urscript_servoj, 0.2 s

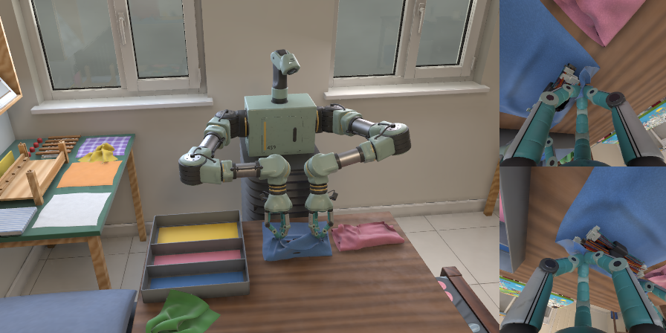R joints 88 26 -92 119 -144 108 149, 468 -66 77, 28 1 -96, 0 100 1, 1, tips 0 -5 145, 8 6 146, -8 5 146. L joints 101 24 -108 117 -131 90 136, 479 73 76, 28 1 -96, 37 92 12, 1, tips 0 7 147, 8 -5 147, -7 -5 147. Torso joints 241. Base. Camera 1643 -266 973, -88 8 -47, 10 100 -2
servoj([1.5359, 0.4451, -1.5980, 2.0730, -2.5156, 1.8925, 2.6032]) # right
rq_move(254) # right
set_thumb([0.000, -0.005, 0.145]) # right
set_index([0.008, 0.006, 0.146]) # right
set_middle([-0.008, 0.005, 0.146]) # right
servoj([1.7555, 0.4189, -1.8781, 2.0349, -2.2809, 1.5663, 2.3797]) # left
rq_move(253) # left
set_thumb([0.000, 0.007, 0.147]) # left
set_index([0.008, -0.005, 0.147]) # left
set_middle([-0.007, -0.005, 0.147]) # left
set_torso([0.241])
set_base([0.000, 0.000, 0.0000])

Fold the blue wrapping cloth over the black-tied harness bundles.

servoj([1.5271, 0.4465, -1.6063, 2.1110, -2.5413, 1.9005, 2.6357]) # right
rq_move(255) # right
set_thumb([0.000, -0.001, 0.143]) # right
set_index([0.001, 0.001, 0.142]) # right
set_middle([0.000, 0.001, 0.142]) # right
servoj([1.7478, 0.4218, -1.8766, 2.0772, -2.3184, 1.5842, 2.4532]) # left
rq_move(198) # left
set_thumb([0.000, -0.019, 0.130]) # left
set_index([-0.024, 0.013, 0.121]) # left
set_middle([0.022, 0.013, 0.121]) # left
set_base([0.000, 0.000, 0.0001])
